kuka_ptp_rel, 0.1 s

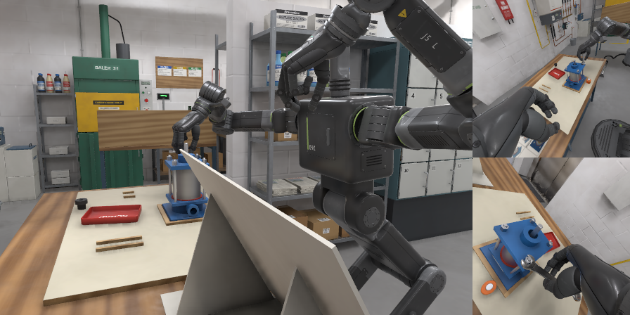R joints 87 51 -62 118 67 -86 41, 480 -176 181, 4 -5 -100, 94 35 2, 10, tips 15 34 125, 24 58 125, 6 58 125, -10 43 55, -22 42 50. L joints 109 78 -61 98 125 -95 8, 360 331 343, -22 -31 -93, -82 58 0, 14, tips 15 -32 125, 24 -62 125, 6 -61 125, -10 -40 66, -21 -39 59. Torso joints 247. Base. Camera 715 893 343, -35 -92 -16, -93 36 1

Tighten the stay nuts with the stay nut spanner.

R: PTP_REL {A1 0.02, A2 -0.03, A3 -0.02, A4 0.25, A5 -0.16, A6 -0.45, A7 0.66}
R: GRIP(0.0)
L: GRIP(14.7)
